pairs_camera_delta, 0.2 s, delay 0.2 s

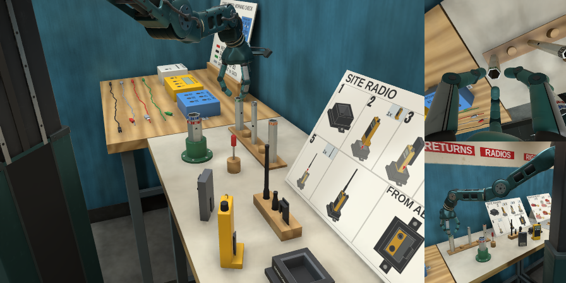R 82 -158 1160, 4 91 41, -60 35 -72, 39, tips 0 -28 152, 24 14 152, -24 14 152. Base. Camera 482, -5 -91 -42

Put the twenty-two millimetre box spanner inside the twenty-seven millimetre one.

position x=+1 y=+4 z=+4 rotation rx=+0.7 ry=+0.0 rz=-0.4 grip=-1 index index_x=+0 index_y=+0 index_z=+0 middle middle_x=+0 middle_y=+0 middle_z=+0 | base forward=+0 left=+0 turn_left=+0.0
